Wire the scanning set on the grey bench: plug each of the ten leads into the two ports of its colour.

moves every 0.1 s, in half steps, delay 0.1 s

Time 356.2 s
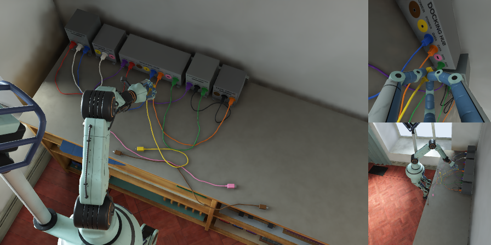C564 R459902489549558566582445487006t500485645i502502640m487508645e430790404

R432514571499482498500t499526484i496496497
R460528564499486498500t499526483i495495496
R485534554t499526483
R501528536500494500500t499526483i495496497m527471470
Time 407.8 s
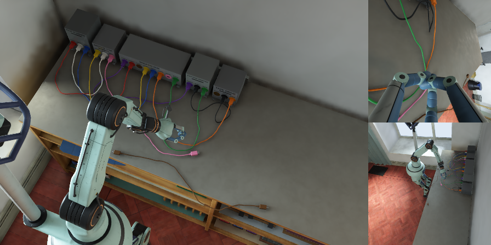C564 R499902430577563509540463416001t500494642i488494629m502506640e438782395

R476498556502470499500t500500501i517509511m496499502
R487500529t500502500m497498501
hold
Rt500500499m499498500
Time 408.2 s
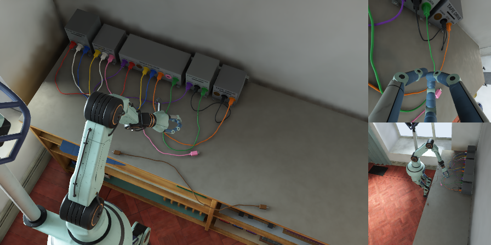C564 R494902442574562524556462426004t500488647i504502643m491508647e436782396

R500500500t500497500i504502501m498500500
R499500493t500487501i512507501m489506500
R500500482
R501498460500502500500i508505500m492504500
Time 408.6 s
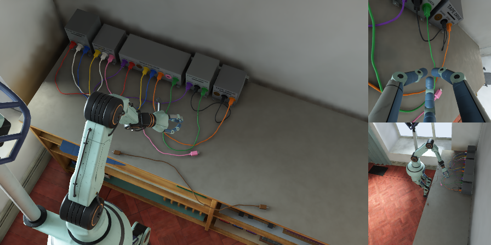C564 R494902441574562525556463426015t500484647i513507647m487508647e436782396

R503498441498504501500
R502498423498508504500
R503498409497512505500
R507506408497512505500
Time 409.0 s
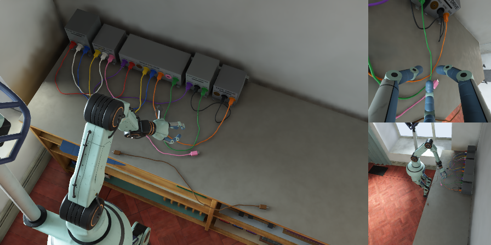C564 R494902429574564522554463424032t500476647i521512647m479512647e437779392

R514518410495514504500
R519534432497512503500
R523548462497508503500
R521544485
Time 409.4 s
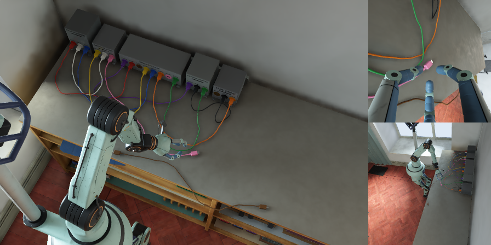C564 R497905411574566514548463421033t500476647i521512647m479512647e442778389

R516530497
R506514501500502500500
hold
R500500500
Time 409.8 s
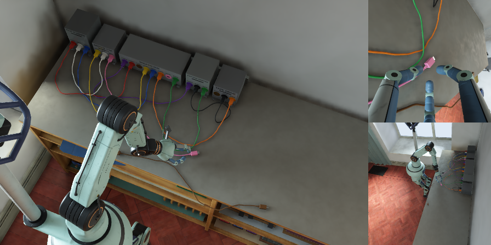C564 R500912409573567512547463420033t500476647i521512647m479512647e447784393

hold
R501500502
R514500504500498500500
R533502509501498502500
R545510510500498503500
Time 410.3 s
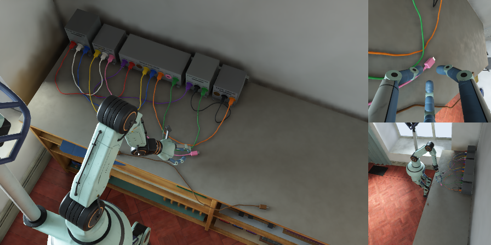C564 R501912409573567512547463420033t500476647i521512647m479512647e447784393

R542516510500496503500
R529522507
R517524504
R507522502
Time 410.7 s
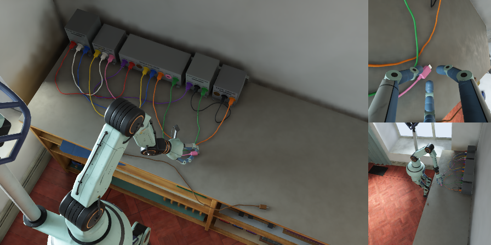C564 R510916411572568513549464421033t500476647i521512647m479512647e453787392

R503514500
R500510500
Rt500498500
Rt500507500i493496500m507496500
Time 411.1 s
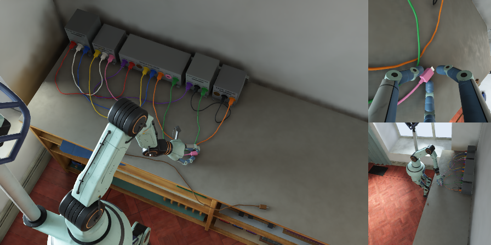C564 R510918412572568514549464421031t500478646i521512647m480512647e455790393

Rt500510501i490494500m510494500
R500504497t500502500i497498499m502498499
Rt500510494i484491490m515490490
Rt500519487i475485480m527482479
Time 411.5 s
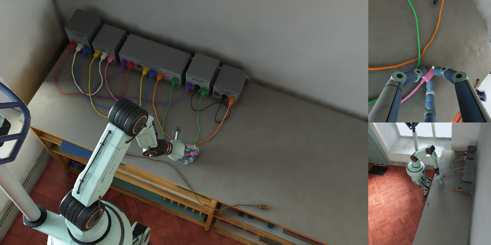C564 R510919412572568514549464421018t500484647i514508647m485511647e455791394

Rt500520488i477487483
Rt500516491i489494493m521483485
Rt500519488i490494494m525481480
Rt500517490i495497498m522483483
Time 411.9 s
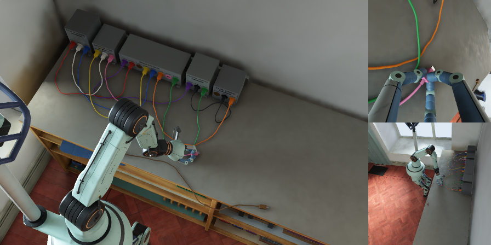C564 R511919412572568514549464421006t500486644i502501637m487510645e455791394

Rt500516491i496498499
Rt500518489i493497497m524481481
R500498500t500522486i489494493m528479475
R500492500t500524485i487493492m530477473
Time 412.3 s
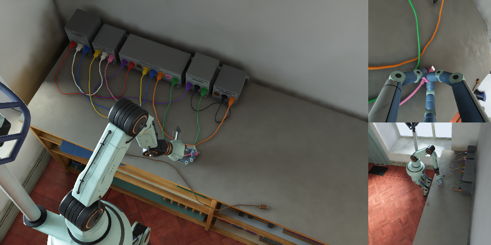C564 R510919412572568514549464421006t500486644i502501638m487510645e455791394

R500482500t500521487i491495495m526479477
R500464503500496500500t500516491i497499500m521481483
R495448509500490500500
R486438530502482499500
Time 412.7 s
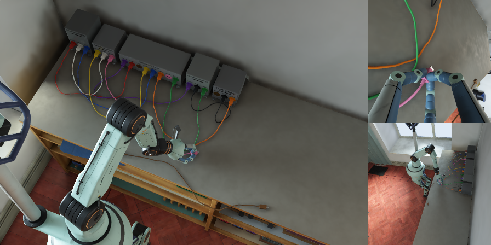C564 R510915412572568515550464422006t500486644i502501638m487510645e453787391

R474442553503474497500m521480482
R465462573502470496500
R458482587502470496500
R456494591503468497500
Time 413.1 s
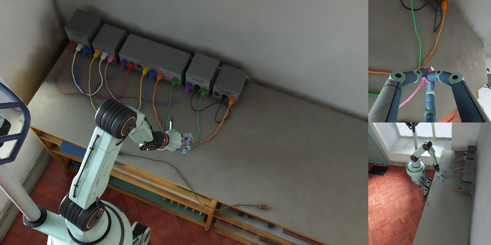C564 R505904423569566528563463431007t500485644i503502640m487510645e446778387

R457496590503468497500t499518490i495497498m521479481
R457498590503468497500t499520487i492495495m524477477
R457498590503468497500t499523485i489494492m527475473
R457496593503468497500t499525484i488493491m529475471
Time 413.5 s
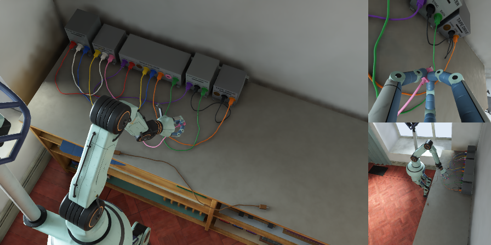C564 R496902443563564544576463447007t500485644i503502640m487510645e442780391

R457496590503468497500t499525484
R456498591503466497500t499525484i489493492
R456498591503466497500t499525483
R459498591503468497500
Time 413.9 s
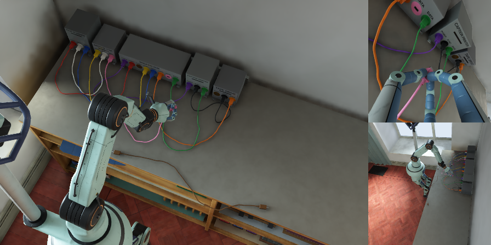C564 R486902463551562559586462466006t500486644i502502639m487509645e439783395

R460500593503468497500t499525483i490494493m529474470
R466508593503468497500
R475516589503470497500
R490528573503478497500
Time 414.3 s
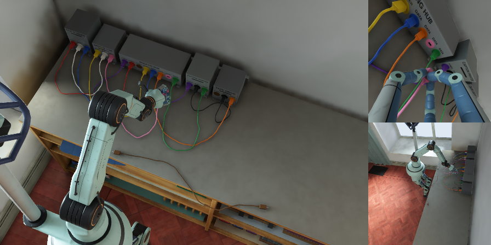C564 R477902484538560571591460485006t500486644i502502639m487509645e438788400

R503532554502488499500t499525483i491494494m530474469
R507526530t499525483
R507518515t499523486i495496497m527474473
R504508505t499519488i499499500m524476477
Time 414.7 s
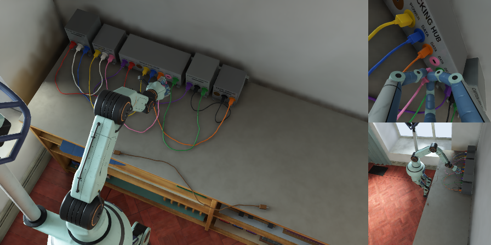C564 R476908496531559575591459495006t500486644i502502640m487509645e440797406

Rt499518489i502500502m522476479
Rt499518489
R500500500t499519489
R500500503502500499500t499519489i499499499
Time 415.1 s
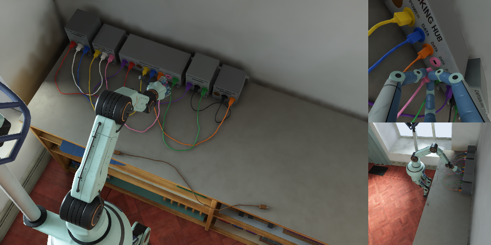C564 R476909497531559575591459495008t500486644i504502641m487509645e441798407

R502502512506502498500t499519489
R504506517509504498500t499519489
R504506517509504498500t499519489
R504504515507504499500t499519489i499499499
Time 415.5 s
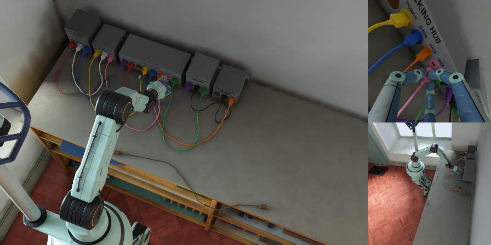C564 R477909499532556576591459492008t500486644i505503641m487510645e441801408

R505502512504502499500t499519489
R505504509t499519489
R505504506t498519489
R504504505t500517491i487493490m522485484
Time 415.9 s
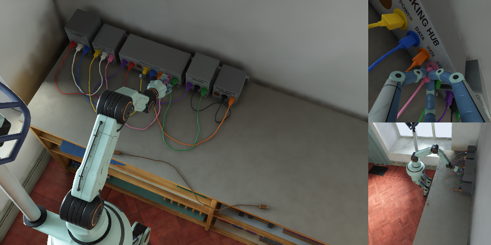C564 R478910502534553578590458489008t500486644i505503641m487510645e441803410

R504504502i486492489m523484483
R505502503t500519490i486492489m524483482
R501500504t500518491i488494492m523484484
R499500506t500521488i485492489m526482480
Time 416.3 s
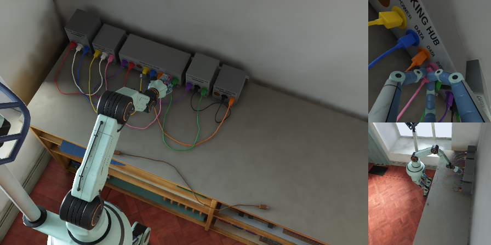C564 R478910502534553578590458489007t500486645i503501639m488510645e441804410

R502500509t500523486i482490486m530480476
R505500509t500525484i481489483m532479473
hold
hold
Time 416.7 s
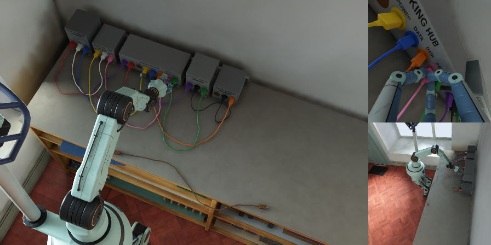C564 R478910503534553578590458489006t500486645i502501639m488510645e441804410

R501502502
R499502498
hold
R498500501
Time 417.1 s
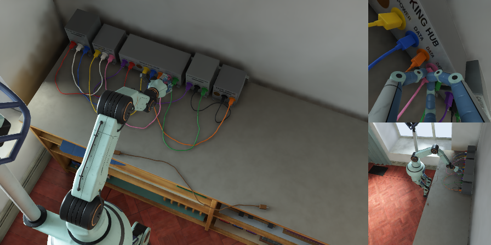C564 R478910503534553578590458489005t500486645i501501638m488510646e441804410

R500500503t500522487i485492489m529480477
R501502504t500517491i491495495m523483483
R502502506t500519490i490494494m525483482
R505502509t500522487i487493491m528481478
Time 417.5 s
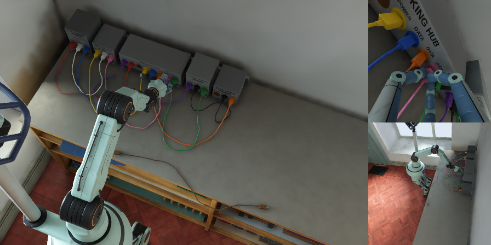C564 R478910503534553578590458489005t500486645i501500637m487510646e441804410

Rt500524485i484491488m531479474
Rt500526483i483490486m533479472
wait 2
R503500510
R506502513
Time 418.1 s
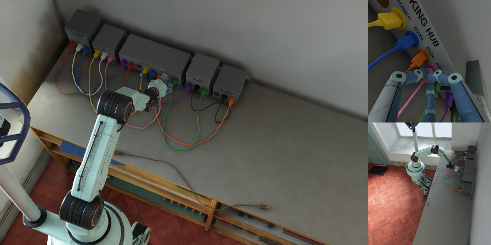C564 R478910503534553577590458489005t500486645i500500637m487510646e441804410

R507502518
R508502519
R509502521
R509502524
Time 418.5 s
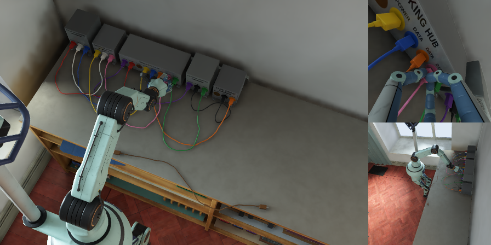C564 R478910503534554577590458489005t500486645i500500637m487509646e441805410

R510504525
R511504522
hold
R509506524
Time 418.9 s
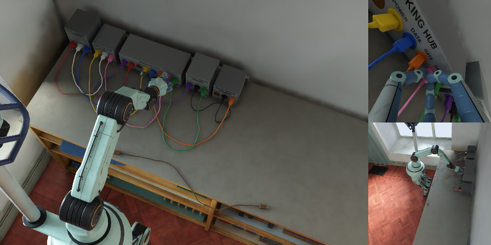C564 R479910504534554577590458489005t500486645i500500636m486509646e441805411

hold
Ri484491488
R509504521t500525484i485491488m533480473
R505502512t500518489i492495495m526484481
R500500500t500505497i506504505m510493494
R500502500t500494501i517510509m497500500
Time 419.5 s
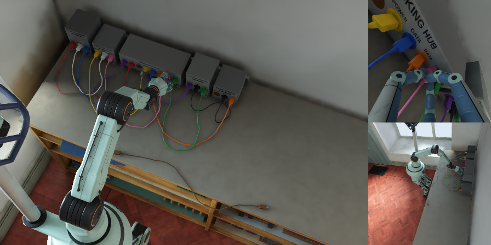C564 R479910504534554577590458489005t500486645i500500637m487509646e441805410

R500500500t500493502i519512510m495501501
R497490497t500494502i514508506m494501501
R495480491t500495501i505503502m495501501
R490460475t500496501m495501501
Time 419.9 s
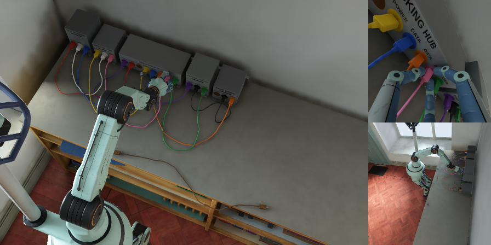C564 R479909504534553577590458489023t500481646i517510646m484510646e441804410

R487450456500504500500t500495500i503502500m496502500
R499452433500512503500t500498500m498502500
R518466418500516503500
R538480411498520501500
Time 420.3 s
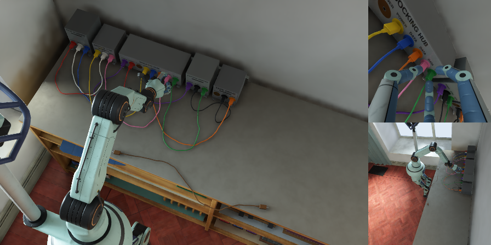C564 R477900495537553576590459486033t500475647i520512647m479512647e439793404

R551494411497522503500
R554502414497522503500
R556502414497524503500
R558502416498524504500
